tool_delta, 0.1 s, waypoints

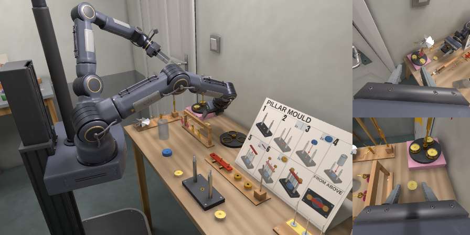R 136 617 1248, -30 76 58, 89 1 45, 56. L -76 393 1525, 74 66 -10, -14 0 -99, 50. Camera 699, -3 45 89, 100 6 0

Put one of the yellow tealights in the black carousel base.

R492504511501499498500 L500501500499501500500
